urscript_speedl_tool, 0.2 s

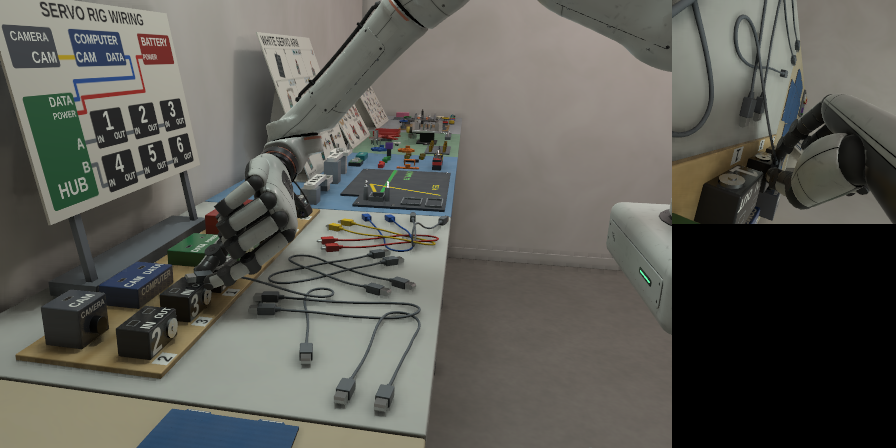R -174 282 758, -73 50 -47, 54 0 -84, 0, tips 28 57 175, 32 87 179, 8 53 98, -14 52 85, -30 52 80. Base. Camera 344, 0 28 96, 100 -1 0

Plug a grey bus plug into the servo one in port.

speedl(in_tool([-0.039, 0.000, -0.081, 0.15, 0.12, 0.18]), a=5)
rq_move(255)
set_thumb([0.000, 0.000, 0.000])
set_index([0.000, 0.000, 0.000])
set_middle([0.000, 0.000, 0.000])
set_ring([0.000, 0.000, 0.000])
set_little([0.000, 0.000, 0.000])
set_base([0.000, 0.000, 0.00])
